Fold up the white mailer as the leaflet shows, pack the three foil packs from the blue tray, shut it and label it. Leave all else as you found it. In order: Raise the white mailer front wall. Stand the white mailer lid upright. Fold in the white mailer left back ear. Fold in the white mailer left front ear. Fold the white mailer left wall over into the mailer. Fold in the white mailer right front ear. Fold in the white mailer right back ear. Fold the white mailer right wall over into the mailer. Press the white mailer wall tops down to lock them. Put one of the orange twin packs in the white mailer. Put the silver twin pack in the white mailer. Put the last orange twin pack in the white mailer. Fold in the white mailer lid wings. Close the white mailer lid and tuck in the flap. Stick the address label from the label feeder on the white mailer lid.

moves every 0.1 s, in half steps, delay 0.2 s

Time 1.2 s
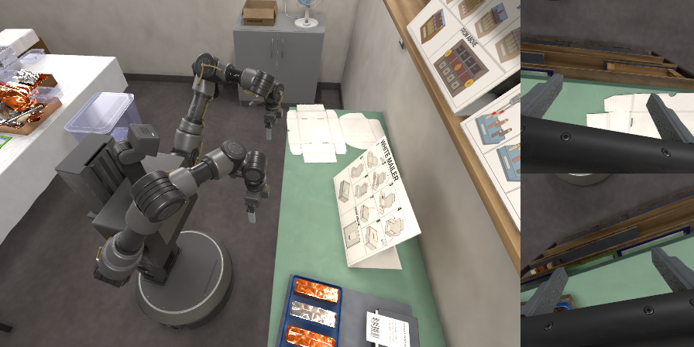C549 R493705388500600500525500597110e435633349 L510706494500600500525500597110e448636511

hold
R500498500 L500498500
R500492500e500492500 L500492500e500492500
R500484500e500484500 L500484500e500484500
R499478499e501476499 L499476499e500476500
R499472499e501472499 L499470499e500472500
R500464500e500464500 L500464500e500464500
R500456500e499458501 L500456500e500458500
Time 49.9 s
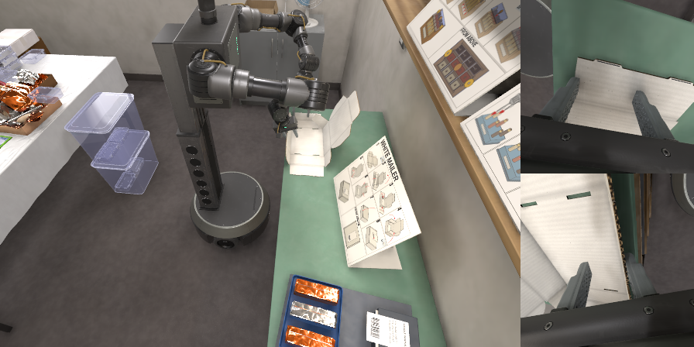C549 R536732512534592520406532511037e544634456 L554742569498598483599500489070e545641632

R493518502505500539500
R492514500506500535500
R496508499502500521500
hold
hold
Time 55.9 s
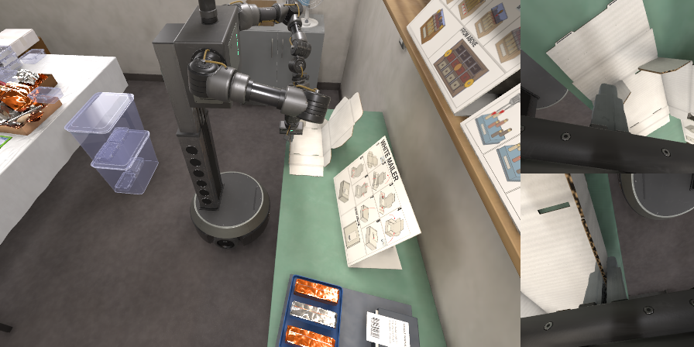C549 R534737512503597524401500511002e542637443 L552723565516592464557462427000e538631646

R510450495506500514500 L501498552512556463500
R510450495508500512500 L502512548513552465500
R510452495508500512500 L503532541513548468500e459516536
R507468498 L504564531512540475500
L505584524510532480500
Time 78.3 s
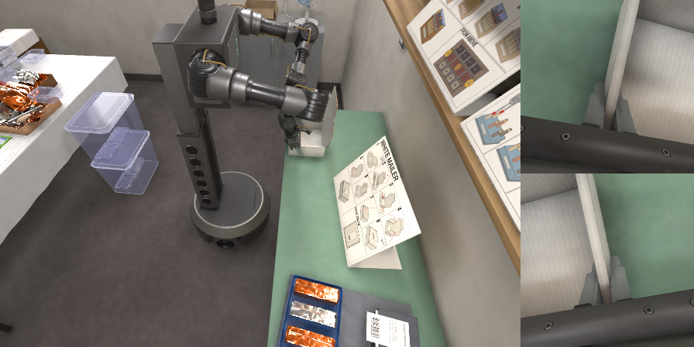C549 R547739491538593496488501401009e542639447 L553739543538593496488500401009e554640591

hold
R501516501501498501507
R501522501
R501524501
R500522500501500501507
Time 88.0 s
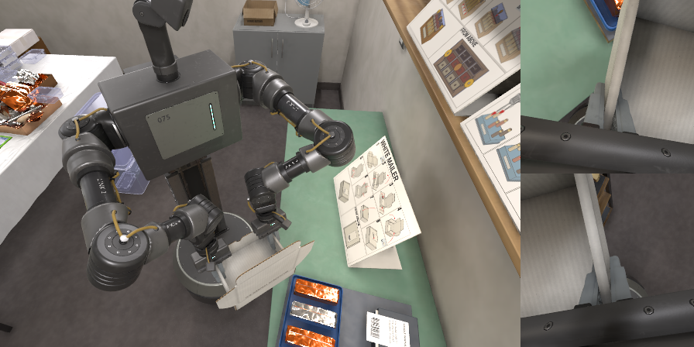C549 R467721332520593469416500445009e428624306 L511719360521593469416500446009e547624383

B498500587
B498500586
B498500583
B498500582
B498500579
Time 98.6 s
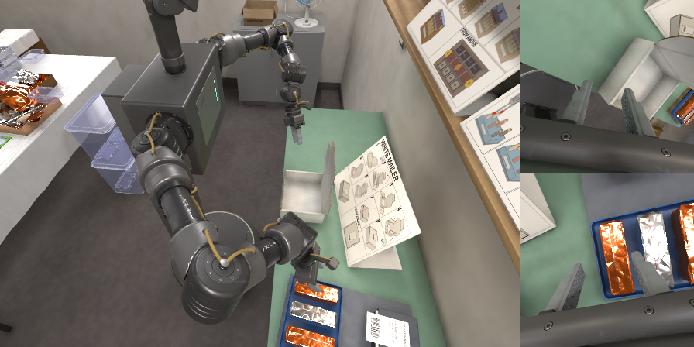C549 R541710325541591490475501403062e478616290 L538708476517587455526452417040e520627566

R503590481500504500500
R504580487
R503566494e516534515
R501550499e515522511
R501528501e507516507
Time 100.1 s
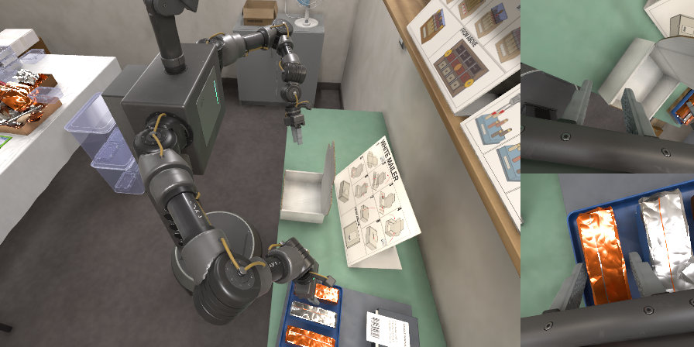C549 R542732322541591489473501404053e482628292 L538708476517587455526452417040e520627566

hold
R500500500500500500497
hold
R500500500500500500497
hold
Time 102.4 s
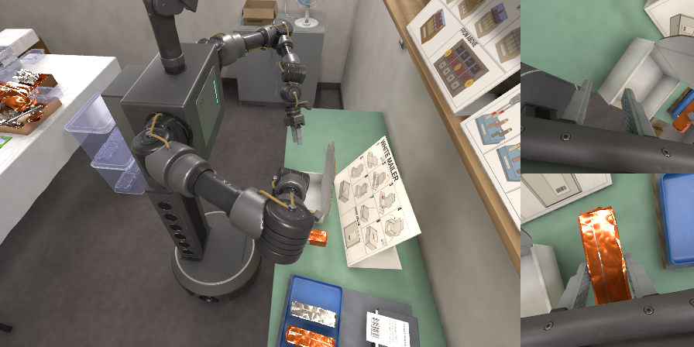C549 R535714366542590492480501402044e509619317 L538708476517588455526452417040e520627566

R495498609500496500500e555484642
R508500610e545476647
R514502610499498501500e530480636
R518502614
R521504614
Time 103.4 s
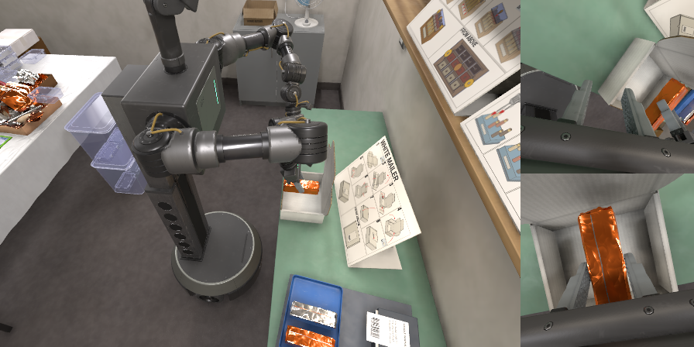C549 R539715423541591494485500401044e528617379 L538708476517587455526452417040e520627566

hold
R501498501
hold
R500498497501500499500
hold
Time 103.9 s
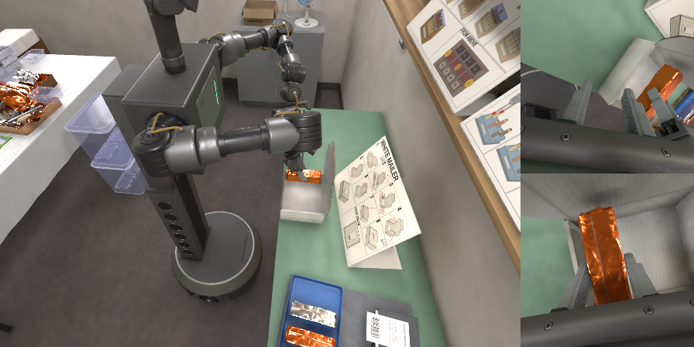C549 R543716434542591494485500401044e526619391 L538708476517587455526452417040e520627566

hold
R506532500
R511564497
R508576497500498500500
R504566498e496558496
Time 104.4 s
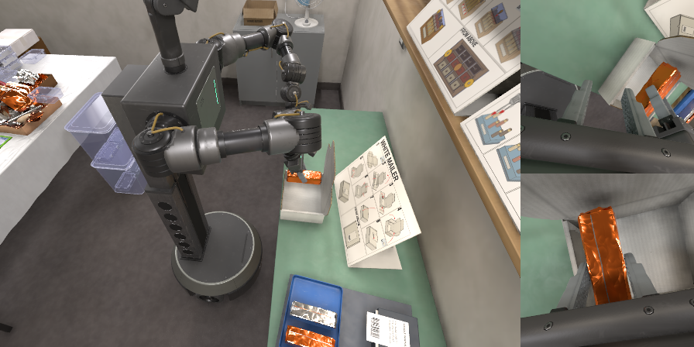C549 R543720434542591494485500401044e526620391 L538708476517587455526451417040e520627566

R501554501e494560492
R500540503e494552492
R502528507e494538497
R502520510500500500508e494526503
Re496516502
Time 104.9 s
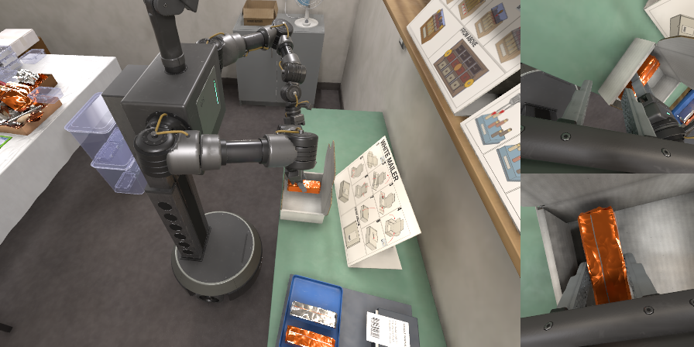C549 R545734435542591494486500401044e525635390 L538708476517587455526452417040e520627566

hold
R500500500
hold
hold
hold
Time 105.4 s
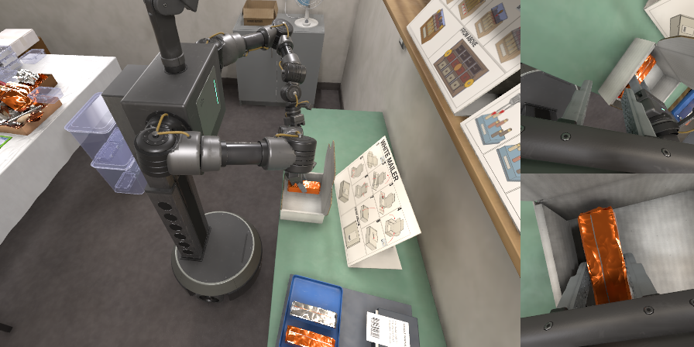C549 R545736436542591494486500401047e524639390 L538708476517587455526452417040e520627566

hold
hold
hold
R499498499
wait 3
R496454499
R490410499500500500503e514432494
R476394491e512400505
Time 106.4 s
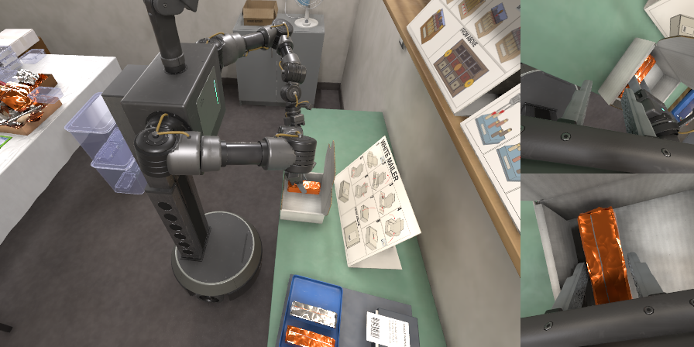C549 R545736436542591494486500401052e524639390 L538708476517587455526452417040e520627566

R462410476500500500504e509396502
R462436452e506412487
R471458428e504424466
R479474405e504444445
R481478388499502501503
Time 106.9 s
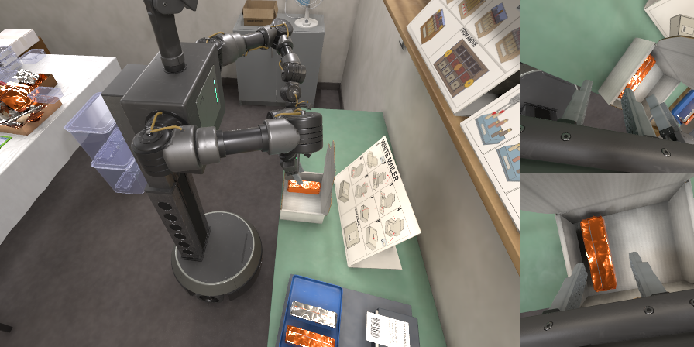C549 R539715431543590495486501401056e527618388 L538708476517587454526451417040e520627566

R479484381
R477488379
R480490379
R482492381500500500503
R483498382e473496372
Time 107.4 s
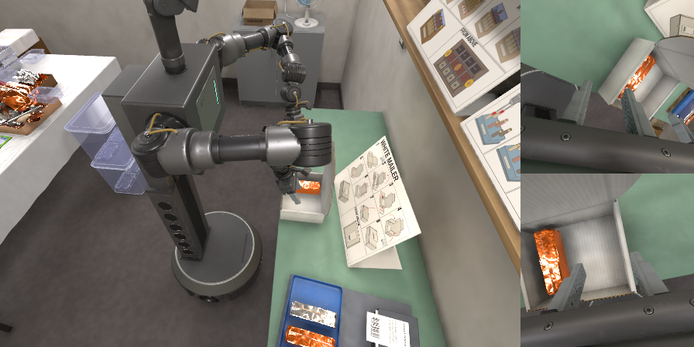C549 R533710402542590494485501401059e527609368 L538708476517587455526452417040e520627566

R485500383500502500500
R486500382499504501500
R490500380500506500500e423530335
R496500383500506500500
R499502380500506500500
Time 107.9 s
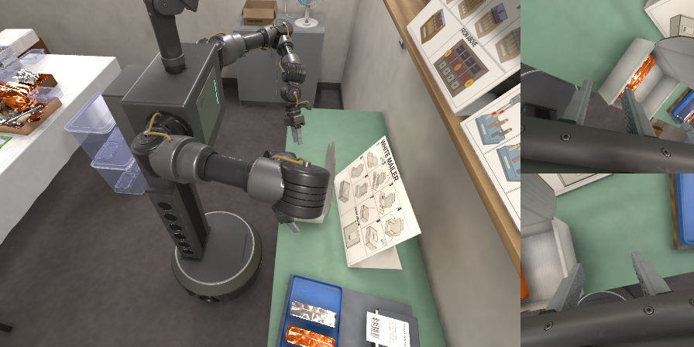C549 R529709372542591493484500401062e519609334 L538708476517587455526452417040e520627566

R503500381500506500500
R504500382500506500500
R509498381500506500500
R510500382500506500500
R514500380e392506440
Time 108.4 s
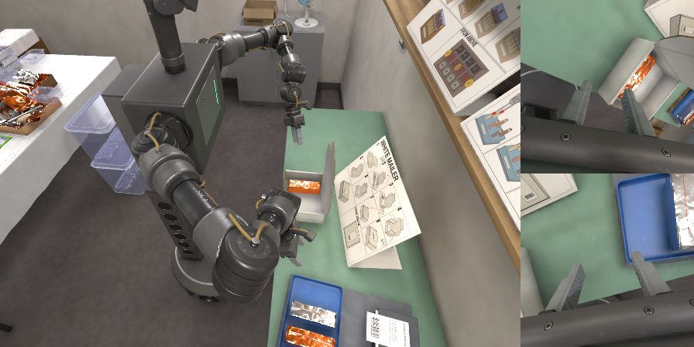C549 R529709342541591491479500402062e491615298 L538708476517587455526452417040e520627566

R516500382499504499500e409502458
R519500382499506499500
R519498390500506500500
R514498429
R506500470
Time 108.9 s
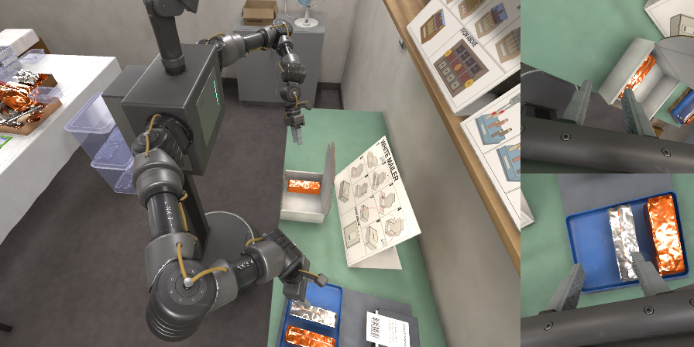C549 R533710312541591489474500403062e465617284 L538708476517587455526452417040e520627566

hold
hold
R500498503
hold
R501506499
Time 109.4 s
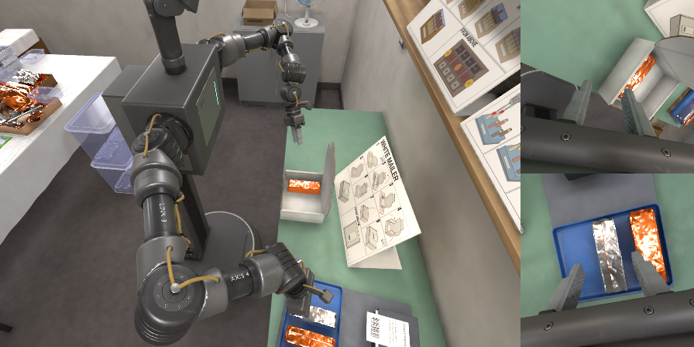C549 R534710306541591489473500404062e460617282 L538708476517587455526452417040e520627566

R510538498
R515572498e524540509
R515586498e527546509
R510580495e525542512
R506566497e520528508
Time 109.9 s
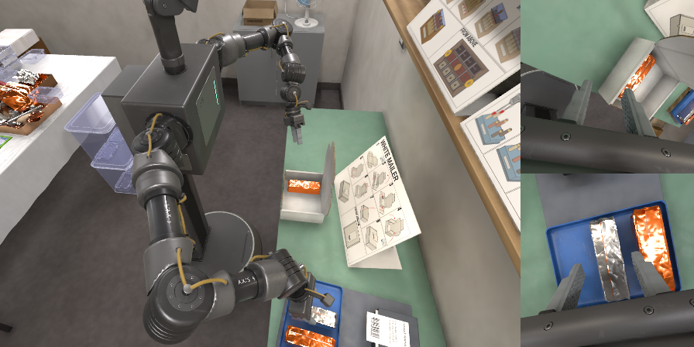C549 R536719305540591489473500404062e463621283 L538708476517587455526452417040e520627566

R501550499
R500530500
hold
hold
R500498500500500500497
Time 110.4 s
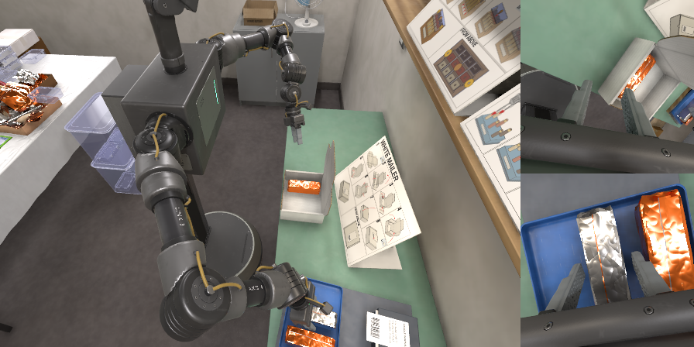C549 R537732305540591489473500404062e468628286 L538708476517587455526452417040e520627566

R500498500500500500496
hold
R500500500500500500497
hold
R500500500500500500497
hold
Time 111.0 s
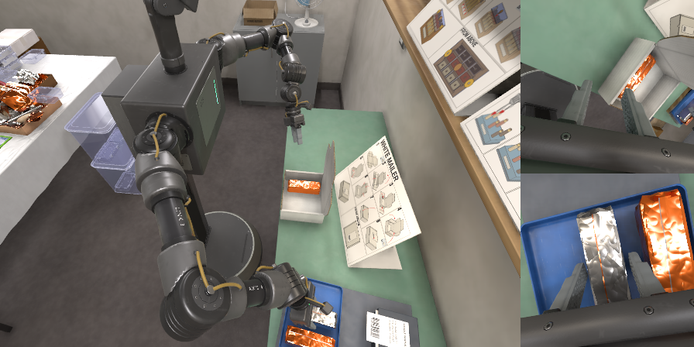C549 R537732305541591489473500404055e468628286 L538708476517587455526452417040e520627566

R499500501500500500497
hold
R500500500500500500497
hold
R500500500500500500497
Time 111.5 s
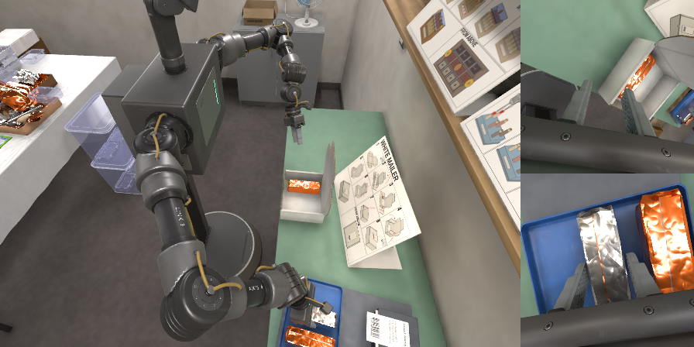C549 R537732305540591489473500404049e468628286 L538708476517587455526452417040e520627566

hold
hold
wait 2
R501460511
R501422525
R510406555
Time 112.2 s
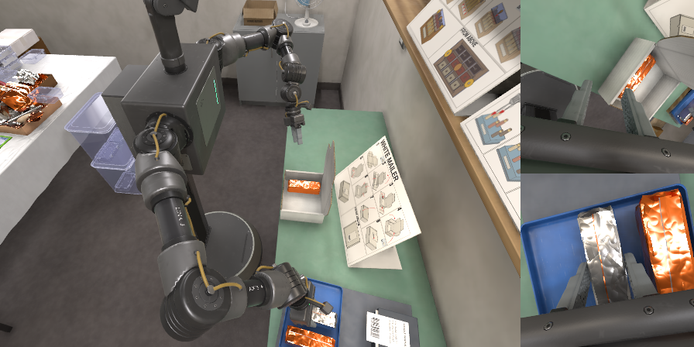C549 R537732305540591489473500404045e468628286 L538708476517587455526452417040e520627566

R512424582
R516450601e569474528
R513476607500498500500e581482539
R504492609500494500500e580492546
R490496610500492500500e579496550
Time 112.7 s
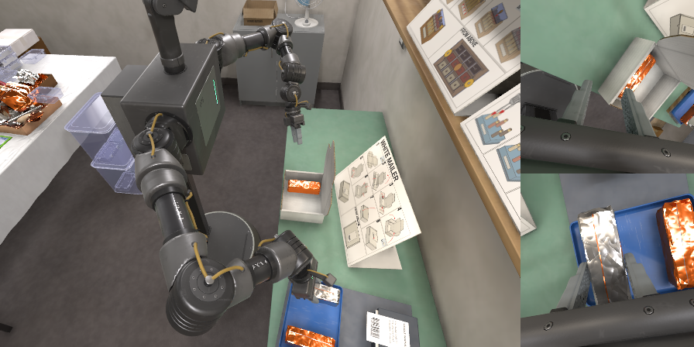C549 R539715320541591489473500404045e474621287 L538708476517587455526452417040e520627566

R477498614500492500500 Le501494499
R472498617500494500500
R472498617500494500500
R472502617500494500500
R474500617500492500500
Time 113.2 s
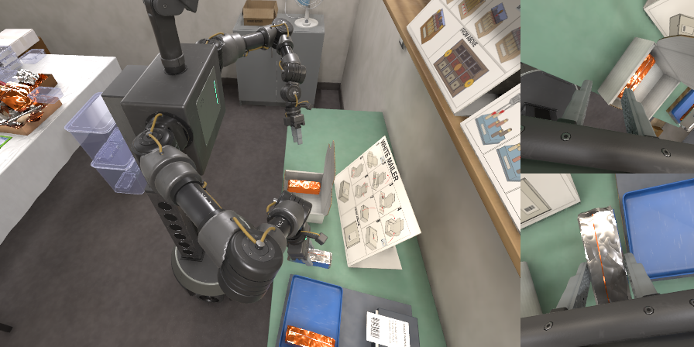C549 R536713348542590491478501402045e495619301 L538708476517587455526451417040e520626566

R480498617500492500500
R488498617499494501500e582492648
R500500616499496501500e571474657
R511502616e554472655
R518502614e538488637
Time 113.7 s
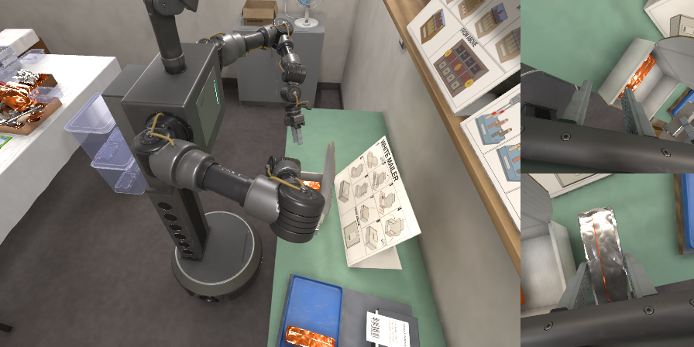C549 R531713377542590494485501401045e518619332 L538708476517587455526452417040e520626566

R519506612e523490629
R527502613e513478623
R529506610e505490610
R530508606e500506595
R520506570
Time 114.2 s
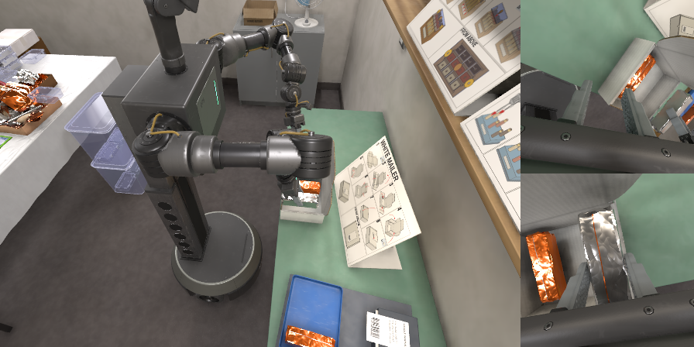C549 R536715406542591494485500401045e528615367 L538708476517587455526452417040e520626566

R510500528
R501498501501498499500
hold
hold
R507532498
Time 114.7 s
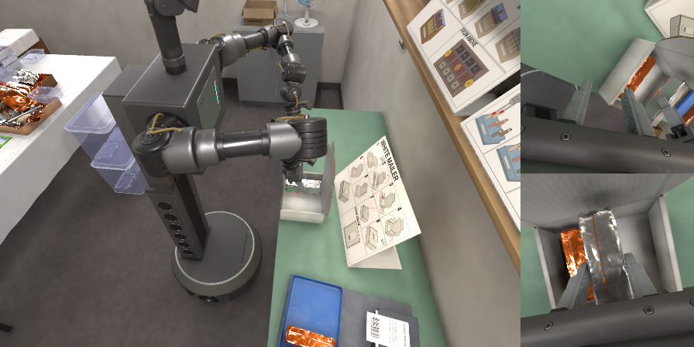C549 R540716421542591494486500401045e528616380 L538708476517587454526451417040e520626566

R514564499
R511578497
R507568498e495568493
R501554501e494564489
R500540506e494552492
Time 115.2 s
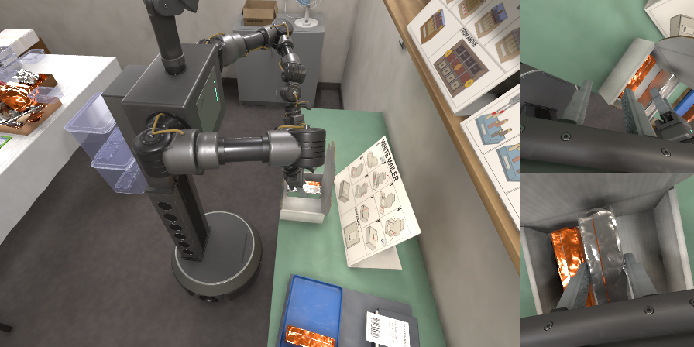C549 R542724421542591494486500401045e528624379 L538708476517587455526451417040e520627566

R501526511e496532502
R501516514500500500507e498514511
R502508510
hold
R499500501
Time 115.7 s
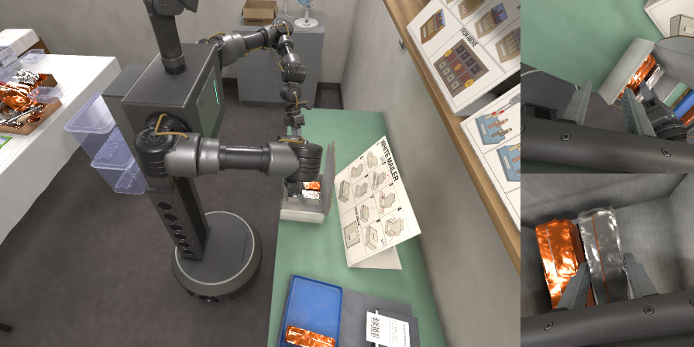C549 R543736422542591494486500401045e526635379 L538708476517587455526452417040e520626566

hold
hold
hold
R497456500
R491414498500500500503
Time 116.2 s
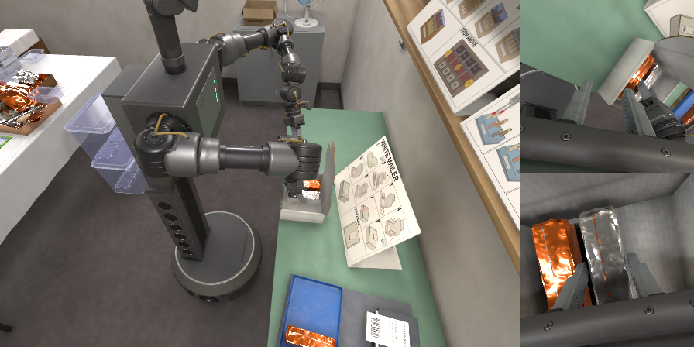C549 R543736423542591494486500401052e526636380 L538708476517587455526452417040e520626566

R476396491e510416495
R462410479500500500504e504406504
R464432456e502416491
R473454432e501442460
R479468408e499464426
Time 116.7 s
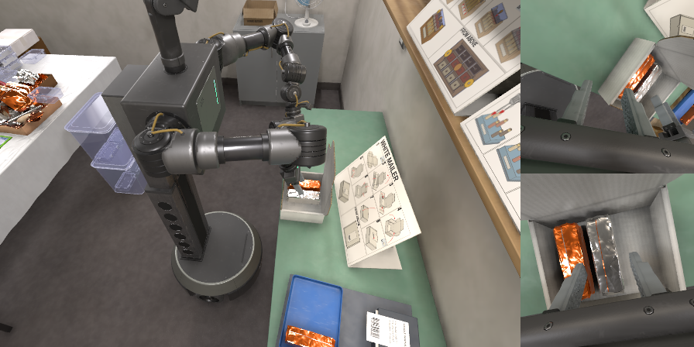C549 R538717420542590495486501401057e528621379 L538708476517587455526452417040e520626566

R478478393500502500504e496476407
R479482386e489480390
R479486386e482482383
R481492388499500501500e473488378
R483496388
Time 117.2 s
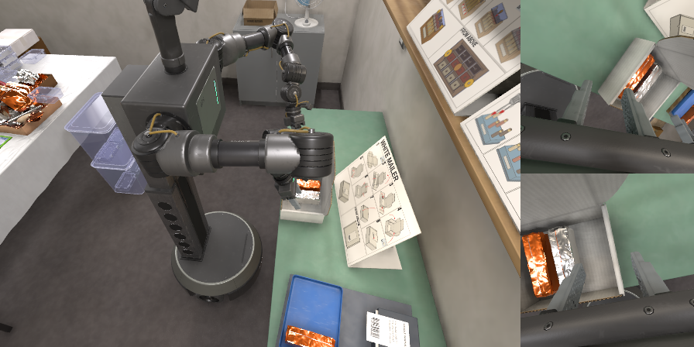C549 R532710396542590495485501401061e527611361 L538708476517587455526452417040e520626566

R486500387500502500500
R488500389500504500500
R488502389500506500500
R491500391500506500500e401526356
R492500390e380532356
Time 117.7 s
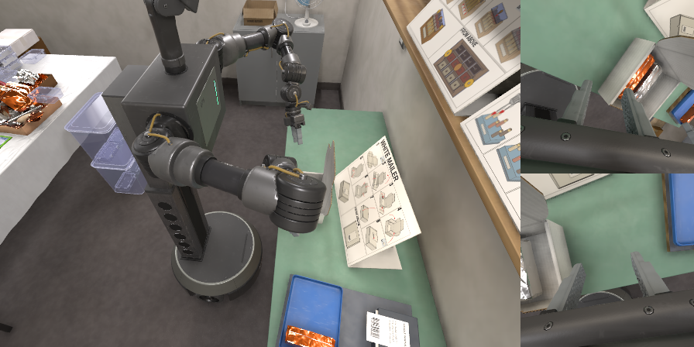C549 R528709368542591494484500401061e516611328 L538708476517587455526452417040e520627566

R493500388500504500500
R495500387500504500500
R499500388500504500500
R501500390500504500500
R502500388500504500500
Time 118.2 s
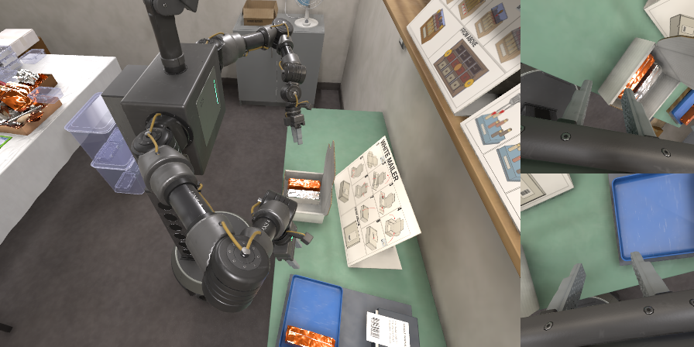C549 R526709343541591492480500402061e487616295 L538708476517587455526452417040e520626566

R503498387500506500500e396502462
R505500388e411500473
R507500388499504499500e425504478
R509500386499504499500e436506485
R510498388499506499500e450504490
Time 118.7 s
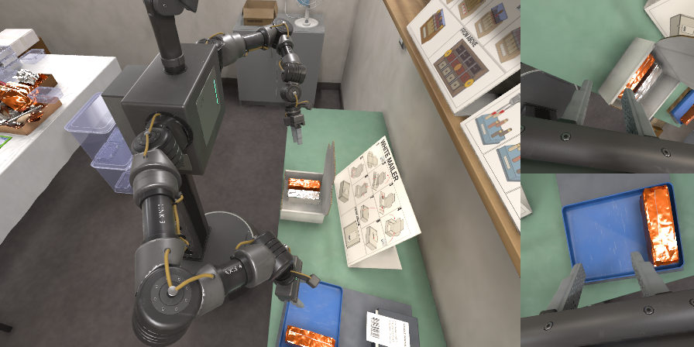C549 R527710312541591490476500403061e459618282 L538708476517587455526452417040e520626566

R511500393e464504492
R507500430500502500500e483500495
hold
hold
hold
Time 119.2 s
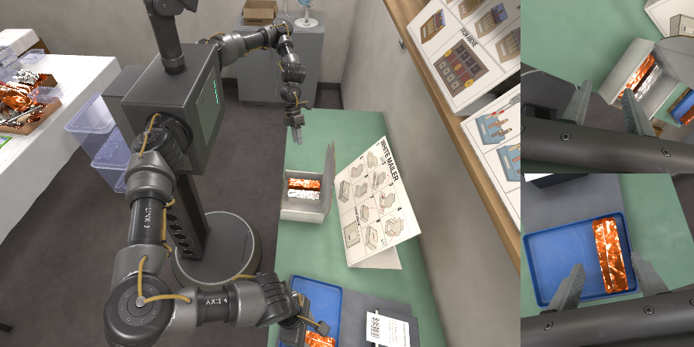C549 R529710288541591489473501404061e447619279 L538708476517587455526452417040e520626566

hold
hold
R508538497
R515574495
R515590495
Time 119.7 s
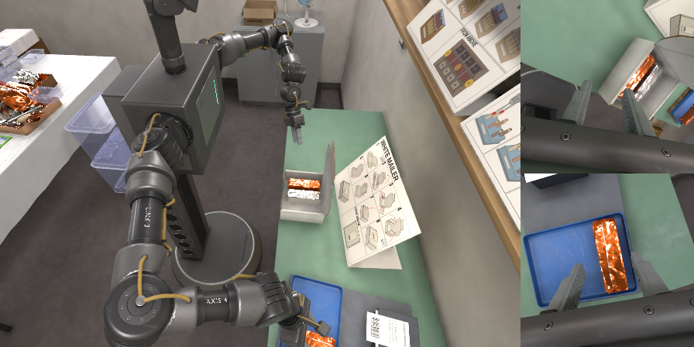C549 R529710288541591489473500404061e447619279 L538708476517587455526452417040e520626566

R513580495
R507564498e523532507
R503550500
R500530500
R501512501
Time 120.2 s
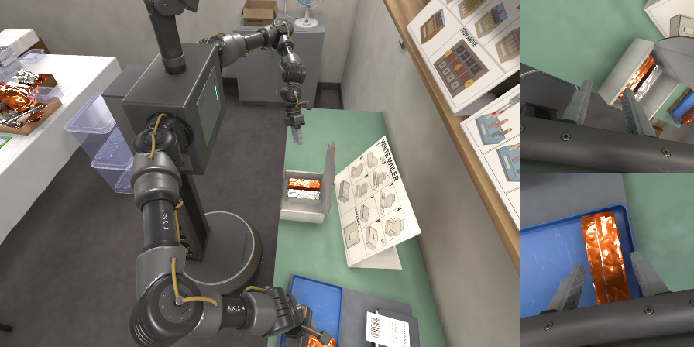C549 R532729287540591489473500404061e457626282 L539708476517587455526452417040e520626566

hold
R499500501500500500497
hold
R499498499500500500496
R500498500500500500497
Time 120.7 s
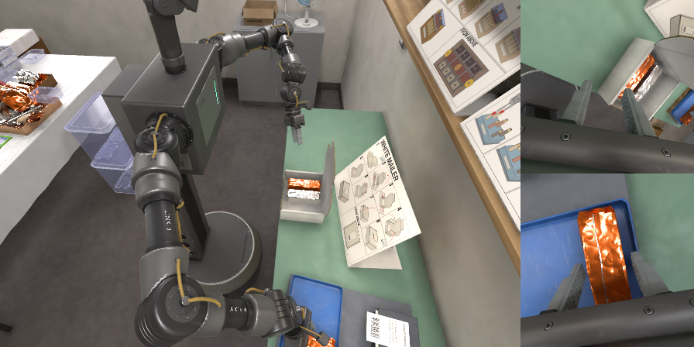C549 R532732287541591489473500404060e458628282 L538708476517587455526452417040e520626566

hold
R500500500500500500497
hold
R500500500500500500497
hold
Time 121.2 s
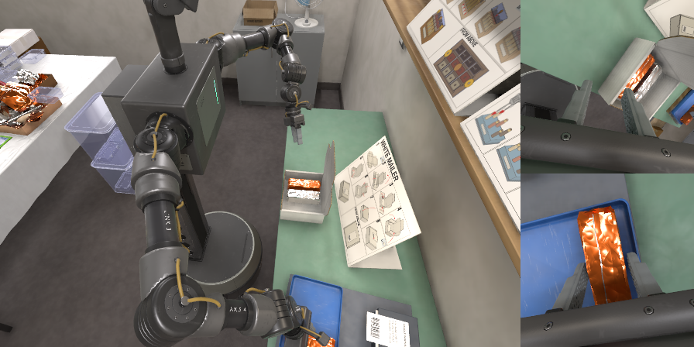C549 R532732287541591489473500404052e458628282 L538708476517587455526452417040e520626566

R500500500500500500497
hold
R500500500500500500497
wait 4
R499462510
R501424523
